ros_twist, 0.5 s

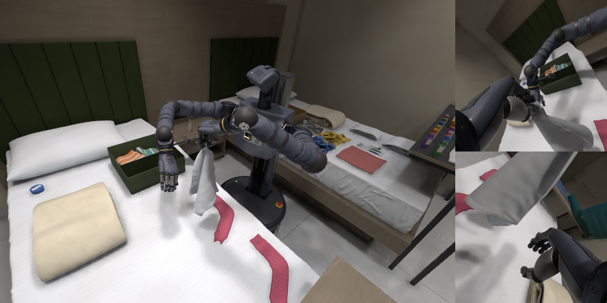R 632 -103 779, 22 -5 -97, 38 93 4, 44, tips 15 17 124, 21 76 126, 4 76 126, -12 77 122, -28 79 109. L 539 22 1002, 4 -28 -96, -12 95 -28, 0, tips 17 -39 125, 22 -53 126, 4 -49 125, -13 -47 121, -28 -49 109. Base. Camera 1055 478 1437, -68 -47 -56, -60 79 7

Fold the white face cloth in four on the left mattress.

right_twist: {linear: {x: 0.012, y: 0.099, z: -0.001}, angular: {x: -0.05, y: -0.03, z: 0.22}}
right_gripper: {position: 0.044}
right_thumb: {thumb_x: 0.000, thumb_y: 0.000, thumb_z: 0.000}
right_index: {index_x: 0.000, index_y: 0.000, index_z: 0.000}
right_middle: {middle_x: 0.000, middle_y: 0.000, middle_z: 0.000}
right_ring: {ring_x: 0.000, ring_y: 0.000, ring_z: 0.000}
right_little: {little_x: 0.000, little_y: 0.000, little_z: 0.000}
left_twist: {linear: {x: 0.001, y: 0.000, z: 0.001}, angular: {x: 0.00, y: 0.00, z: 0.00}}
left_gripper: {position: 0.000}
left_thumb: {thumb_x: 0.000, thumb_y: 0.000, thumb_z: 0.000}
left_index: {index_x: 0.000, index_y: 0.000, index_z: 0.000}
left_middle: {middle_x: 0.000, middle_y: 0.000, middle_z: 0.000}
left_ring: {ring_x: 0.000, ring_y: 0.000, ring_z: 0.000}
left_little: {little_x: 0.000, little_y: 0.000, little_z: 0.000}
cmd_vel: {linear: {x: 0.000, y: 0.000}, angular: {z: 0.000}}
